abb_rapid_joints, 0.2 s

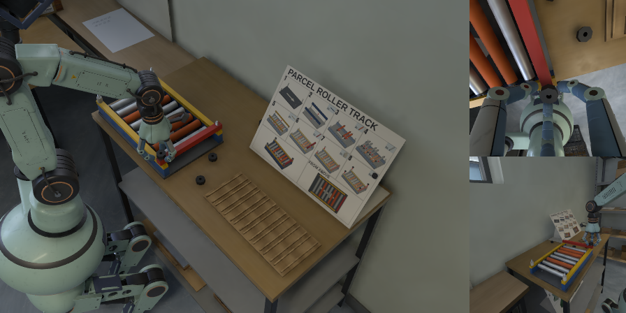R joints 3 -21 131 1 56 117, 269 -13 97, 1 0 -100, -51 -86 -1, 36, tips 0 -26 146, 23 13 146, -22 13 146. Torso joints 89. Base. Camera 83 -930 1108, 28 60 -75, 90 -43 0
MoveAbsJ [3.3,-20.8,131.4,1.0,56.1,117.2], vmax, fine, tool0;
g_MoveTo 36.0;
Set_thumb [0.0,-26.1,145.7];
Set_index [23.0,13.4,146.0];
Set_middle [-21.8,12.9,145.6];
Set_torso [88.5];
Set_base [0.0,0.0,0.0];

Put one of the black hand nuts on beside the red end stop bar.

MoveAbsJ [3.8,-20.6,131.2,1.4,56.2,86.5], vmax, fine, tool0;
g_MoveTo 39.0;
Set_thumb [0.0,-27.3,146.4];
Set_index [25.4,13.8,146.5];
Set_middle [-23.0,14.0,146.4];
Set_base [0.0,-0.1,0.0];
